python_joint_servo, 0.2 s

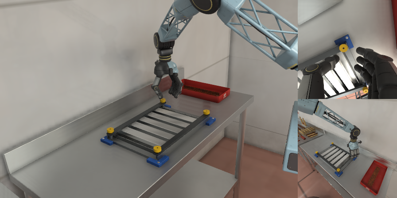R joints -9 50 -42 90 36 55 85, 756 -235 97, -2 -3 -100, -63 -78 3, 51, tips 0 -36 176, 30 34 178, 0 38 178, -30 34 178. Torso joints 468. Camera 168 1003 665, 45 -80 -40, -88 -47 -5
arm.servo_j([-0.165, 0.867, -0.738, 1.574, 0.633, 0.963, 1.479])
arm.gripper.move(0.051)
arm.move_thumb(0.000, -0.036, 0.176)
arm.move_index(0.030, 0.034, 0.178)
arm.move_middle(0.000, 0.038, 0.178)
arm.move_ring(-0.030, 0.034, 0.178)
torso.move(0.468)

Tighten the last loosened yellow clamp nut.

arm.servo_j([-0.124, 0.802, -0.649, 1.638, 0.546, 0.892, 1.111])
arm.gripper.move(0.050)
arm.move_thumb(0.000, -0.037, 0.176)
arm.move_middle(0.000, 0.036, 0.178)
arm.move_ring(-0.030, 0.035, 0.178)
